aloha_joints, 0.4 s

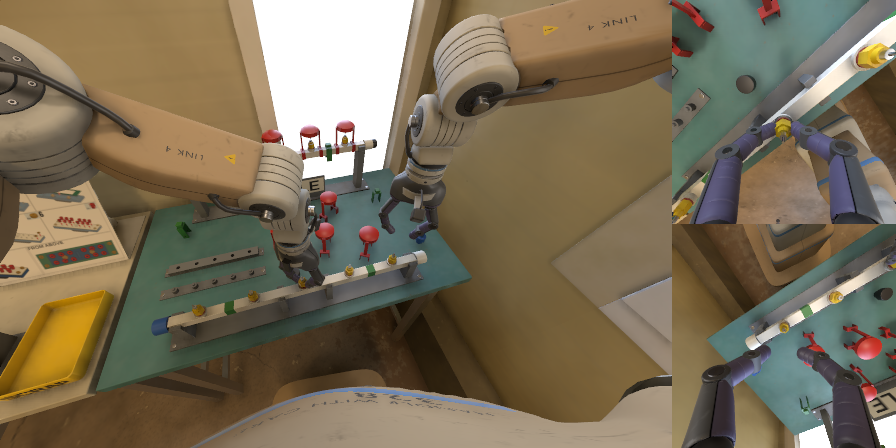R joints 122 23 -116 107 -69 24 107, 379 -201 212, -1 1 -100, 44 90 0, 30, tips 0 -23 146, 0 23 146. L joints 111 -11 -123 91 -53 19 -109, 349 27 107, 0 0 -100, -53 -85 0, 12, tips 0 14 145, 0 -14 146. Torso joints 540. Base. Camera 97 -13 586, 65 -10 -75, -15 -99 0
[1.936, -0.195, -2.147, 1.592, -0.921, 0.328, -1.906, 0.09, 0.000, 0.014, 0.145, 0.000, -0.014, 0.146, 2.130, 0.407, -2.028, 1.867, -1.204, 0.414, 1.872, 0.23, 0.000, -0.023, 0.146, 0.000, 0.023, 0.146, 0.540, 0.000, 0.000, 0.000]

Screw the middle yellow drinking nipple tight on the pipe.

[1.996, -0.227, -2.235, 1.617, -0.794, 0.364, -2.690, 0.00, 0.000, -0.006, 0.135, 0.000, 0.016, 0.130, 2.128, 0.407, -2.029, 1.867, -1.203, 0.411, 1.872, 0.23, 0.000, -0.023, 0.146, 0.000, 0.023, 0.146, 0.541, 0.000, 0.000, 0.000]
